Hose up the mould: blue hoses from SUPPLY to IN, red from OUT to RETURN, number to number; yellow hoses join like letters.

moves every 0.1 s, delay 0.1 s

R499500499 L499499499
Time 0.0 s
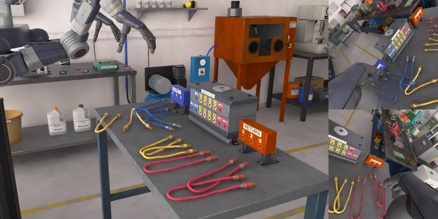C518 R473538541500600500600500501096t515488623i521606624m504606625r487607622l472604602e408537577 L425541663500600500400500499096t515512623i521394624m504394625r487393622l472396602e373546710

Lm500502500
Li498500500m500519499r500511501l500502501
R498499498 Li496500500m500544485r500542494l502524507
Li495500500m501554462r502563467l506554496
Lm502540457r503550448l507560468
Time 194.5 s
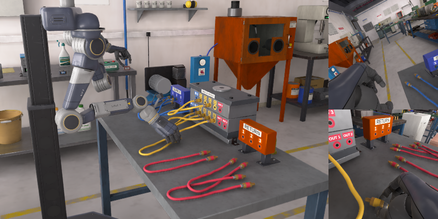C518 R511643583535586537572500431005t515532625i516560626m507544567r490540560l479540554e405606544 L439585746541591495420534451019t515477624i515429625m506457574r490460566l479461560e411603689

R499468492500498501500
R502463487500495501500t502512496i502489496m500500497r500501498l500501498
R504458482501493501500t502515495i503486495m500501498
R505455477501492501500t502517494i503484494r500501499
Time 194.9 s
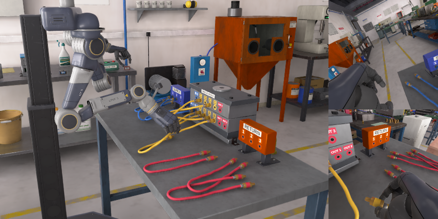C518 R510629579533586538575501434005t516532625i516559625m507544564r490541557l478541552e404606545 L439585747542591495420534451019t515477624i515429625m506457574r490460566l479461560e411603689

R505454474501491501500t502519493i503482493
R505455473508490497500t502521492i503480491r499501499
R504456472515490492500t502523491i503477490r499501499
R503457471519490490500
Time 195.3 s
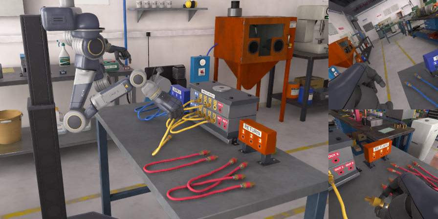C518 R513609569528584547583504444005t516533624i517559625m507545563r490542556l478541551e412610557 L439585747542591495420534451019t515477624i515429625m506457574r490460566l479461560e411603689

R504458472520491490500e569501546
R505458474521491491500t506522491e588490538
R505459476522491491500t509522492i496478489r500501500e585481514
R506466481517495493500e556485495
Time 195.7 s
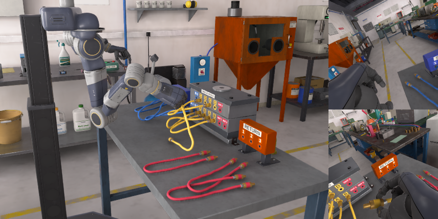C518 R515589558530560574590506458002t512534623i525558625m507545563r490543556l478542551e439610574 L439585746542591495420534451019t515477624i515429625m506457574r490460566l479461560e411603689

R508476492512499496500t511522491e524493490
R511492511504506501500t508524491i504479492e485505498
R515509530496512505500
R517519542491516507500t500524491
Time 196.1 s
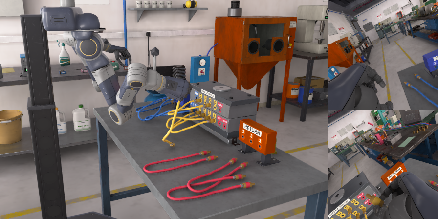C518 R520579555533544583591508460005t521532624i516558625m507545563r490543556l478542551e451607572 L440585746541591495420534451019t515477624i515429625m506457574r490460566l479461560e411603689

R518523546489518509500t499523491i503477490
R519524546489519510500
R520523545489518510500
R520523545490518510500
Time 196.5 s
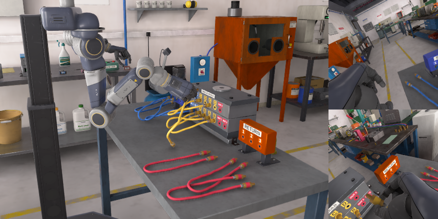C518 R528589574545561565576512436004t519534624i515560626m507545563r490543556l478542551e432611573 L439585747542591495420534451019t515477624i515429625m506457574r490460566l479461560e411603689

R520523545492518510500
R518522542493516511500
R517520537494515511500t500519493i504479491
R516518529494512510500t500517494i504481492
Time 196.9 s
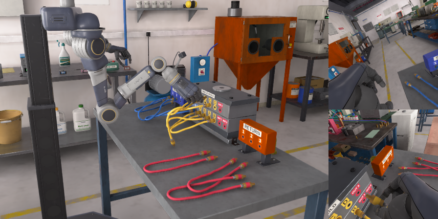C518 R538600593548576544555513418004t519534624i515560626m507545563r490543556l478542551e438608584 L440585747541591495420534451019t515477624i515429625m506457574r490460566l479461560e411603689

R514518521495508510500t499515495i503483494
R513517513496504509500t499515495i502484494
R512516506497501507500
R509513502
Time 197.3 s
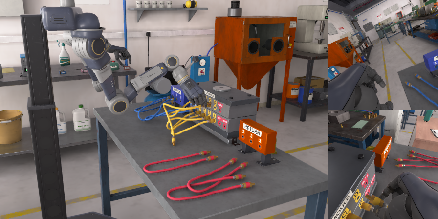C518 R544609604540586532542514410005t518533624i516560626m507545563r490543556l478542551e446602595 L439585747542591495420534451019t515477624i515429625m506457574r490460566l479461560e411603689

R505509500500501501500t499510497i501490496r500500499
R501504500
hold
hold
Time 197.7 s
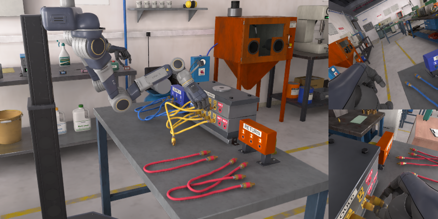C518 R547613605538588530540514410005t518532624i516560625m507545563r490543556l478542551e448601596 L439585747542591495420534451019t515477624i515429625m506457574r490460566l479461560e411603689

hold
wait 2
R500499498
R500499497
hold
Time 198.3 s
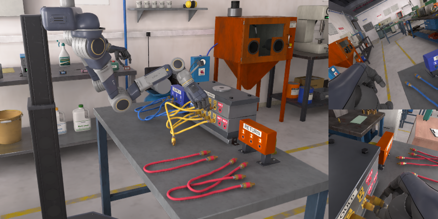C518 R547613605538588530540514410005t517532624i516560625m507545563r490543556l478542551e448601596 L439585747542591495420534451019t515477624i515429625m506457574r490460566l479461560e411603689

hold
R499500499
hold
R500500500
R501500502500499500500
R502500503
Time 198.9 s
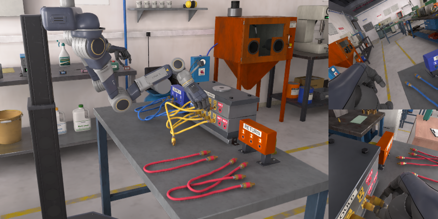C518 R547613605538588530541514410005t517532624i516560625m507545563r490543556l478542551e448601596 L439585747542591495420534451019t515477624i515429625m506457574r490460566l479461560e411603689

R502500503
R501500501500499499500
hold
R499500499501500500500
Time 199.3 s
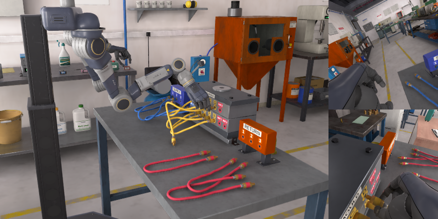C518 R548614606538587531542513410005t517532624i516560625m507545563r490543556l478542551e449600596 L439585747542591495420534451019t515477624i515429625m506457574r490460566l479461560e411603689

R499499499t499510497
hold
R500500499499500502500
R500500498498500504500
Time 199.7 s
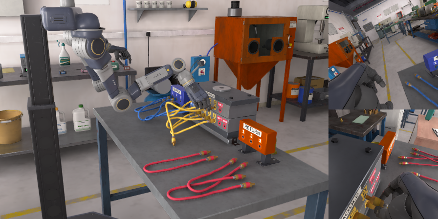C518 R548614606537588531542514410005t517532624i516560625m507545563r490543556l478542551e449600596 L439585747542591495420534451019t515477624i515429625m506457574r490460566l479461560e411603689

R502499499
R505499501
R504499500500500500500
Rt501511497i502489497
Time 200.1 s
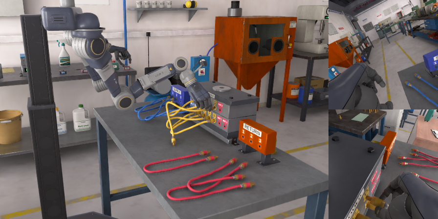C518 R549614607534589529541514410005t515532624i516560625m507545563r490543556l478542551e451598598 L439585747542591495420534451019t515477624i515429625m506457574r490460566l479461560e411603689

R501500501t502514496i503486496
Rt502516494i503483494
Rt503519494i503481493
Rt503521492i503479491
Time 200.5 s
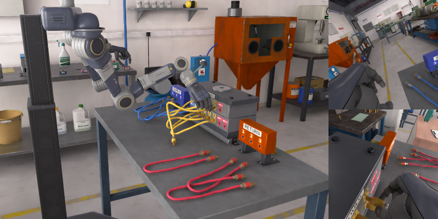C518 R549614606534589529541514410005t515533624i516560625m507545563r490543556l478542551e452598598 L439585746542591495420534451019t515477624i515429625m506457574r490460566l479461560e411603689

Rt503523491i504477490
R500499500
R499499499
R497500499t504522491
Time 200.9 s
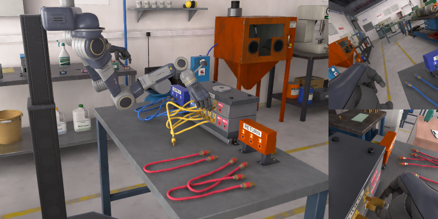C518 R549614606534589529541514410004t515533624i516560625m507545563r490543556l478542551e452598598 L439585747542591495420534451019t515477624i515429625m506457574r490460566l479461560e411603689

R495500498
R495500497t503517494i503482493
Rt501510497i501489496
Ri501490497
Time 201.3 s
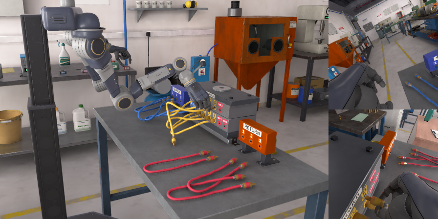C518 R548614606534589529541514410005t516533624i516560625m507545563r490543556l478542551e450599597 L439585747542591495420534451019t515477624i515429625m506457574r490460566l479461560e411603689

hold
hold
R501498499
R502496499
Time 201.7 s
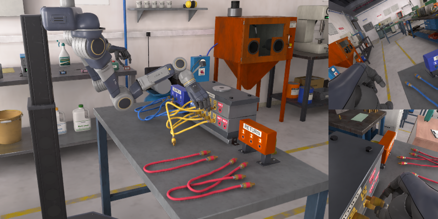C518 R548614606534589529541514410005t516532624i516560625m507545563r490543556l478542551e450599597 L439585747542591495420534451019t515477624i515429625m506457574r490460566l479461560e411603689

R504497500
R505499501
R503499501
R501499500
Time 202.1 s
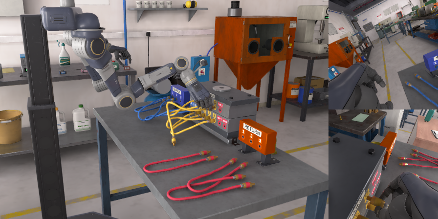C518 R550613607534589529541514410005t516532624i516560625m507545563r490543556l478542551e452598598 L439585747542591495420534451019t515477624i515429625m506457574r490460566l479461560e411603689

Rt502512497i502487496
Rt502515495i503484494
Rt503520493i504480492
R502499501500502500500t504530487i506471485r500500501
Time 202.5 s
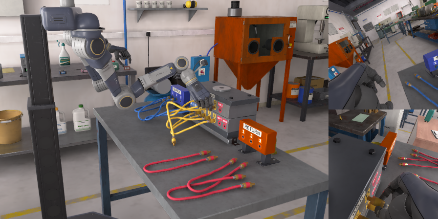C518 R550613607534589529541514410005t516532624i516559625m507545563r490543556l478542551e452598598 L439585747542591495420534451019t515477624i515429625m506457574r490460566l479461560e411603689

R504498503500505501500t504534484i506467482
R504498505500505501500
R505498505500505500500r500500499
R505498505500505500500t506533484
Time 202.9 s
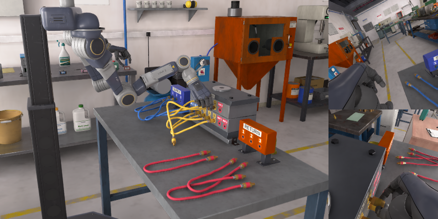C518 R551613608535590526535514407004t515533624i516559625m507545563r490543556l478542551e454596600 L439585746542591495420534451019t515477624i515429625m506457574r490460566l479461560e411603689

R506498506500505500500
R507499507500505500500
R508498508500504499500
R508497507501502499500t506532485
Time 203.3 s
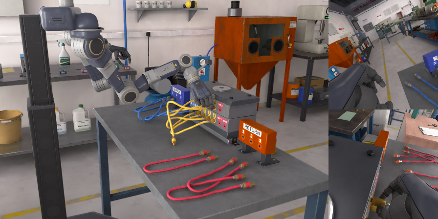C518 R552612608536591522526513404003t513535623i516560625m507545563r490543556l478541551e457593603 L439585746542591495420534451019t515477624i515429625m506457574r490460566l479461560e411603689

R507497506
R507499506501500499500
R506500505
R504501506
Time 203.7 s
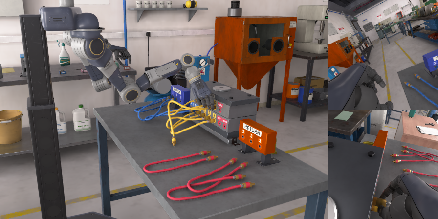C518 R553613609536591521523514404002t510536622i515561625m507545563r490543556l478541551e458591604 L439585746542591495420534451019t515477624i515429625m506457574r490460566l479461560e411603689

R503501508501499499500
R503500510
R503499510501500499500
R503499509
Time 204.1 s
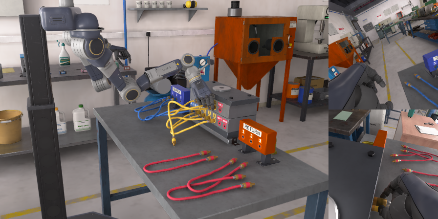C518 R553612609536591521522514403001t510538622i515563626m507545563r490543556l478541551e459591604 L439585746542591495420534451019t515477624i515429625m506457574r490460566l479461560e411603689

R504499507
hold
hold
hold
R502499504501495499500
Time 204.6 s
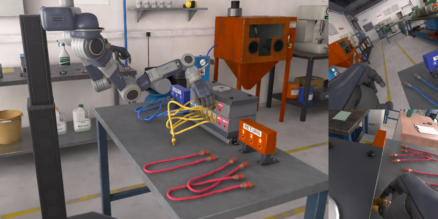C518 R553612609536591521521514403001t510538622i515563626m507545563r490543556l478541551e459591604 L439585746542591495420534451019t515477624i515429625m506457574r490460566l479461560e411603689

R500499501500492499500
R498498499500492499500
R497498497501493499500
R497498498501495499500
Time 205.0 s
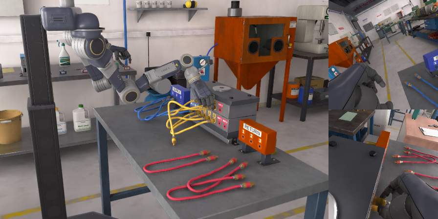C518 R553612609535591523529513405002t512537623i515562626m507545563r490543556l478541551e457593603 L439585747541591495420534451019t515477624i515429625m506457574r490460566l479461560e411603689

hold
R498498499500499500500t505531485
hold
Rt503524490i505472488 L500500499500499500500
